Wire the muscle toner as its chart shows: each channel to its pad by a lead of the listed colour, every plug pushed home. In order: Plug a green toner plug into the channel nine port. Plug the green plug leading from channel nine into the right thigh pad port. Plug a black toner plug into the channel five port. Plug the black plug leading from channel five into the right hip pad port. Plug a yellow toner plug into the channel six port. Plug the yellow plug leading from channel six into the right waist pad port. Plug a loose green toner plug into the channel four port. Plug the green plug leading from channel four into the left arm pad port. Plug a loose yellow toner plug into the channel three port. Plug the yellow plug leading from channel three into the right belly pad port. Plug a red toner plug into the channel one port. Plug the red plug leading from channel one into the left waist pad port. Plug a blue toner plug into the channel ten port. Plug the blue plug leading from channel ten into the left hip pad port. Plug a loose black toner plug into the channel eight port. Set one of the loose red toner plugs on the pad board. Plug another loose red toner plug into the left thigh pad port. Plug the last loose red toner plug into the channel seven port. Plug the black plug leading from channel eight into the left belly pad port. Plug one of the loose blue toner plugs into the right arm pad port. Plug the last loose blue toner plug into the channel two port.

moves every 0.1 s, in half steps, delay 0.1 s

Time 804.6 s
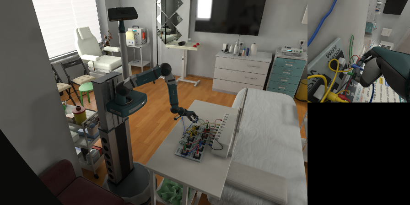C530 R585748596567558453559498581001t519535606i519557608m507545562e516629593

hold
R500500500
hold
hold
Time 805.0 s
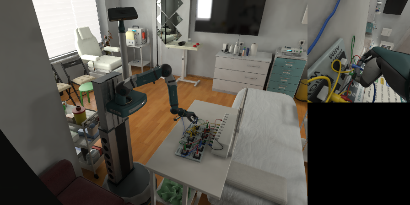C530 R585748596567558453559497581001t519535606i519557608m507545562e516629594

R501504503492496493500
R502508504485490487500
R501506503488492489500
R500502500496498495500
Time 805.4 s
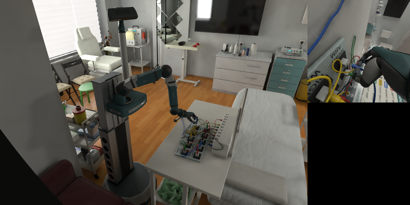C530 R586749597572551452555500583001t519535606i519557608m507545562e517633594

hold
hold
hold
hold
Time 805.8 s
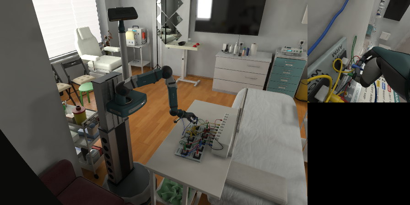C530 R586749597573549452555500584001t519535606i519557608m507545562e517633594

hold
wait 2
R498502499
R498504499
R500506500
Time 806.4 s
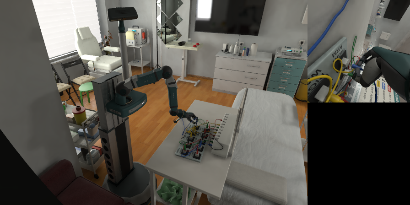C530 R586749597573550452555500584001t519535606i519557608m507545562e517633594

R500506500
R500506500
R500506500
R500508500
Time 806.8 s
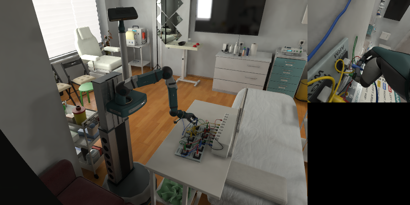C530 R586750597573549452555500584001t519535606i519557608m507545562e517634594

R500508500t501507497i501493495
Rt501508497i501492495
Rt502509496i501491494
Rt502510495i501490493
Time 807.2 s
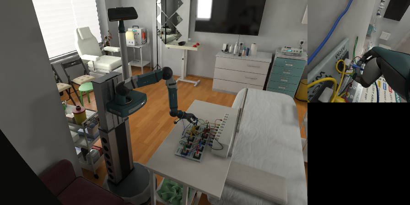C530 R586751597573549452555499584001t518535606i519557608m507545562e518635594

Rt502512494i502489493
Ri503488493
hold
R498504499t503515492i503486491m500500501
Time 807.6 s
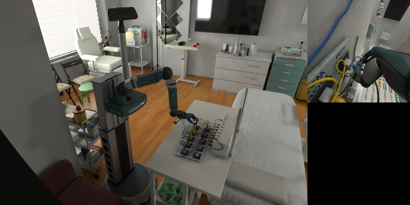C530 R586751597573550452555499584001t518535606i518557608m507545562e518635594

R499510497t504518490i504483489
R498518496t503519489i504483488
R496524495t503519489i504482487
R493528496
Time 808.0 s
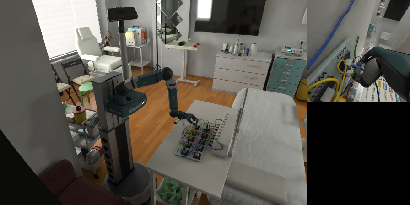C530 R586753596573549452555499583000t517536606i518557608m507545563e518637594

R495524497
hold
hold
hold
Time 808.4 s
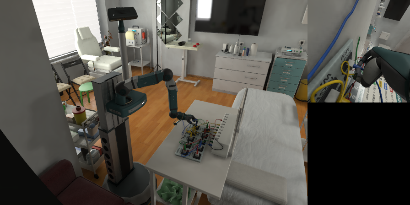C530 R585754596573549452555499583000t516536605i518557608m507545563e519638594

hold
hold
hold
hold
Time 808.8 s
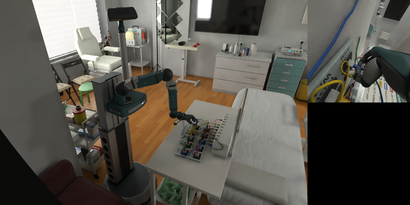C530 R585754596573549452555499583000t516536605i518557608m507545563e519638594

R495506497499500502500t504517491i504482489m500500499
R497500498500500500500t503513493i503486491
R497496498t502510495i502488493
R497492498t502508496i502490494
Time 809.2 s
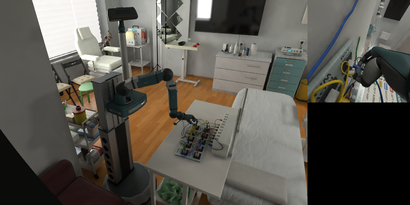C530 R585754596573549452555499583000t517536606i518557609m507545562e518638594

R497492498t502506497i502492495
R498492499t501505497i502493496
Ri501493496
Rt500504498
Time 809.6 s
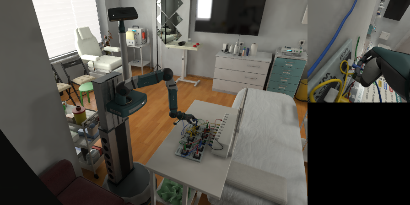C530 R585753596573549452555499583000t518536606i519558609m507545562e518637594

Rt499504498i501494497
hold
Rt499503498
Rm500500501
Rt499502499i500496498
R497498498t500501500i500499499m499500500
R496500500t500499500i500501500m500500499
R496498500t500496501i500503500
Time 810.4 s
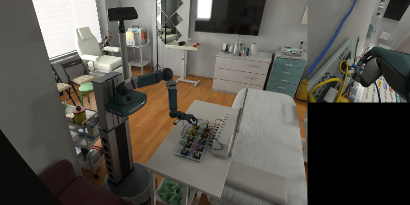C530 R585753596573549452555499583001t518536606i518559609m506545563e518637594

R494494503t500494501i500504499
R481480512500498500500i499506499m500499505
R467462520500494500500t500497500i499504499m500499508
R465432521i500501499m500499509
